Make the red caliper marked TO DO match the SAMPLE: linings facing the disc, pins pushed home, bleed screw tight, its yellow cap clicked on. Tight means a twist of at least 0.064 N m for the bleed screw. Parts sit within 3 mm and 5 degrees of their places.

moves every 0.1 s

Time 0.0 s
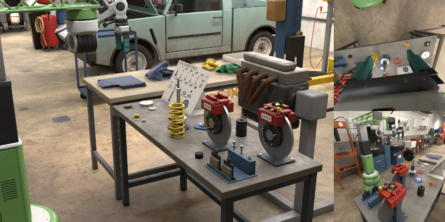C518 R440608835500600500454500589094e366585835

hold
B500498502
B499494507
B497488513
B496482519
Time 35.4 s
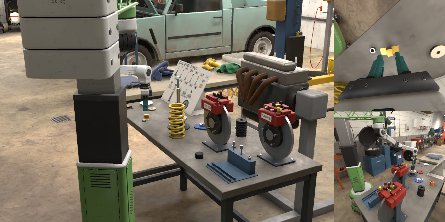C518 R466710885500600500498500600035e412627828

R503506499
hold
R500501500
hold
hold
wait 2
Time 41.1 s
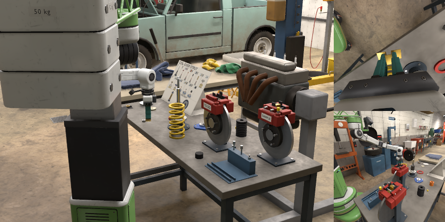C518 R473698812500600500497500600017e415622756

B455490500
B464492500
B473494501
B482496500
hold
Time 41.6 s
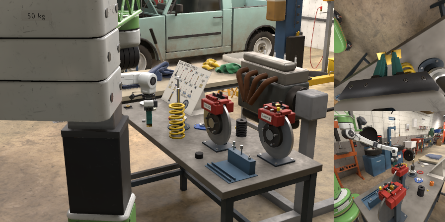C518 R475698794500600500497500600017e417622737

hold
hold
hold
hold
hold
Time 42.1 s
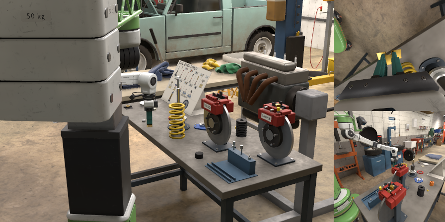C518 R475698793500600500497500600017e417622737

R507492498 B500500500
R516483496
R527471494500498500500
R535462493500496500500
R541457490500494500500
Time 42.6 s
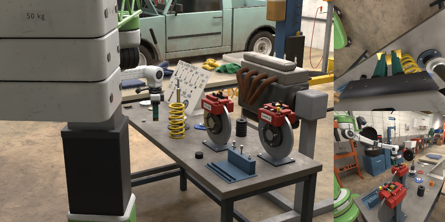C518 R485687791500600501494499600017e420618740

R544455490500492500500e522481518
R547456489500491500500e527479519
R549456489500491500500e533480519
R550458489500491500500e536482517
R551461488499491500500e539482515
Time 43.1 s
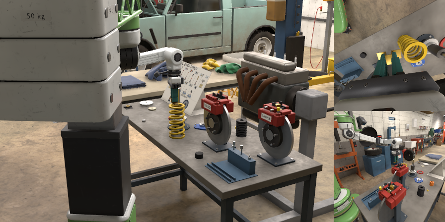C518 R511664785500600501478499598017e436608750

R553463488500490500500e543482513
R555466487500490500500e546483510
R556469487500491500500e549482507
R557473487500491500500e551481504
R556479487500492499500
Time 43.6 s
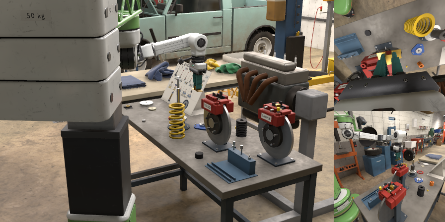C518 R540646778499600500461500592017e462598755

R552486488500495499500
R542494490501497500500
R532501492501498500500
R520506496
R510508498
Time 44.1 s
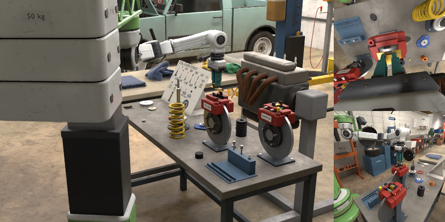C518 R560643773499600500456499590017e482595752

R504507499
R501504499
hold
R499500500
hold
hold
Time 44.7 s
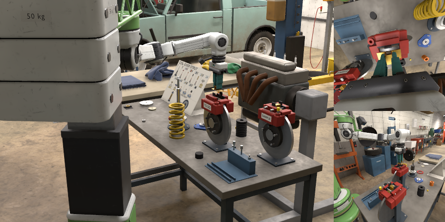C518 R562646773500600501456499590017e482596751

hold
R500508500
R499516501
R499521501e499508499
R500520500
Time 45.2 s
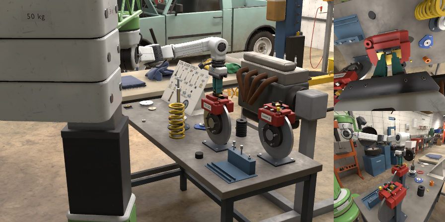C518 R561653773500600501456499590017e482599751

R500516499
R500512500
R500507500
hold
R500501499
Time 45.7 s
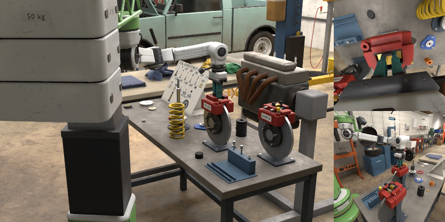C518 R561658773500600501456499590017e482602750

R500500500
hold
hold
R500500500500500500510
R500500500500500500509
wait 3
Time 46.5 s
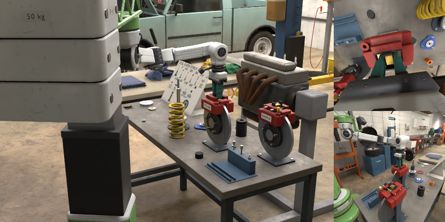C518 R561658773500600500456500590026e482602750

hold
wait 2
R500490499
R500480498
R501479493500501500500
R504485486500504500500
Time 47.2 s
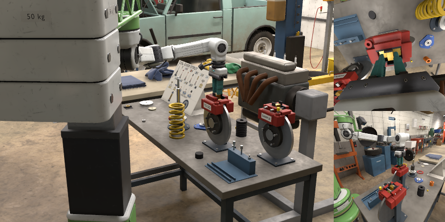C518 R562652772500600501456500590026e482599751

R509490472500512500500
R512494459500522500500e506497499
R513500454499532500500
R513505454499540500500
R514511455500544500500
